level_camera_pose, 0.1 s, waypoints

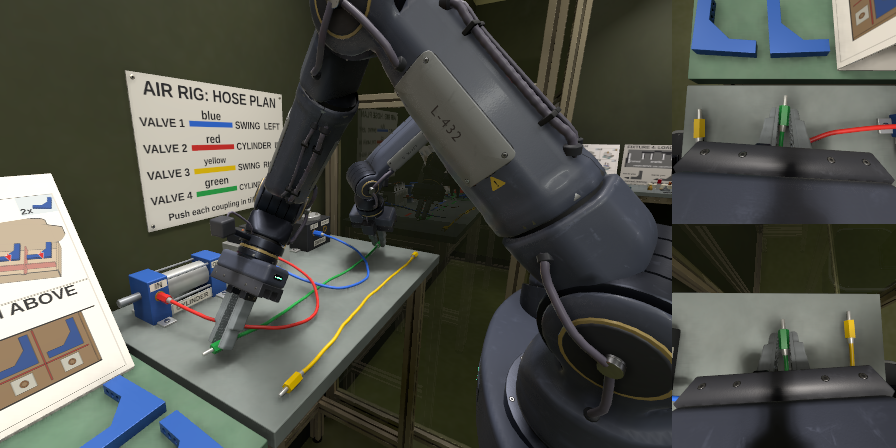R 120 283 883, 25 83 51, 90 0 -44, 13. L -162 284 425, -34 83 -44, -80 0 60, 13. Base. Camera 320, 0 26 97, 100 -1 0
R530571471525583551590500456013 L459571356466583456420500560013 B500500500

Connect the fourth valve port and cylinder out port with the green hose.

R526564470513583555597500477000 L458564360458583464435500576000
